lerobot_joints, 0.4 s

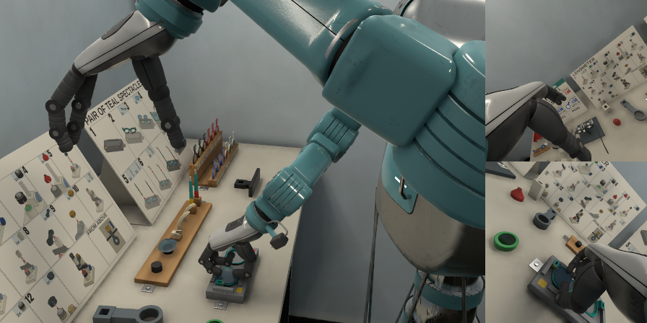R joints 35 4 -70 86 -7 -86 79, 435 18 780, 1 1 -100, 98 -18 1, 9, tips 16 30 104, 18 64 106, 6 43 72. L joints 97 58 -67 105 71 -88 44, 528 294 1178, 0 0 -100, -100 0 0, 96, tips 15 12 123, 21 -106 124, 4 -106 125. Torso joints 341. Base. Camera 383 766 1361, 3 -91 -41, -100 -4 1
{"right_j1.pos": 35.5, "right_j2.pos": 3.9, "right_j3.pos": -69.8, "right_j4.pos": 86.2, "right_j5.pos": -7.5, "right_j6.pos": -85.7, "right_j7.pos": 79.5, "right_grip.pos": 9, "right_thumb_x.pos": 16.1, "right_thumb_y.pos": 30.2, "right_thumb_z.pos": 104.4, "right_index_x.pos": 17.8, "right_index_y.pos": 64.5, "right_index_z.pos": 105.6, "right_middle_x.pos": 6.2, "right_middle_y.pos": 43.3, "right_middle_z.pos": 71.6, "left_j1.pos": 97.4, "left_j2.pos": 58.0, "left_j3.pos": -66.6, "left_j4.pos": 105.3, "left_j5.pos": 70.7, "left_j6.pos": -87.7, "left_j7.pos": 44.0, "left_grip.pos": 100, "left_thumb_x.pos": 15.2, "left_thumb_y.pos": 12.0, "left_thumb_z.pos": 123.1, "left_index_x.pos": 21.2, "left_index_y.pos": -105.7, "left_index_z.pos": 124.2, "left_middle_x.pos": 4.1, "left_middle_y.pos": -106.2, "left_middle_z.pos": 125.3, "t1.pos": 341.2, "forward.pos": 0.0, "left.pos": 0.0, "turn_left.pos": 0.0}

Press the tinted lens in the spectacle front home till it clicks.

{"right_j1.pos": 37.3, "right_j2.pos": 4.9, "right_j3.pos": -67.9, "right_j4.pos": 91.0, "right_j5.pos": -5.2, "right_j6.pos": -90.3, "right_j7.pos": 76.6, "right_grip.pos": 15, "right_thumb_x.pos": 16.7, "right_thumb_y.pos": 25.7, "right_thumb_z.pos": 106.6, "right_index_x.pos": 16.8, "right_index_y.pos": 68.1, "right_index_z.pos": 107.9, "right_middle_x.pos": 6.2, "right_middle_y.pos": 43.3, "right_middle_z.pos": 73.7, "left_j1.pos": 97.5, "left_j2.pos": 57.9, "left_j3.pos": -66.6, "left_j4.pos": 105.2, "left_j5.pos": 70.8, "left_j6.pos": -87.7, "left_j7.pos": 43.9, "left_grip.pos": 100, "left_thumb_x.pos": 15.2, "left_thumb_y.pos": 12.0, "left_thumb_z.pos": 123.1, "left_index_x.pos": 21.2, "left_index_y.pos": -105.7, "left_index_z.pos": 124.2, "left_middle_x.pos": 4.1, "left_middle_y.pos": -106.2, "left_middle_z.pos": 125.3, "t1.pos": 341.0, "forward.pos": -0.2, "left.pos": 0.1, "turn_left.pos": 0.0}
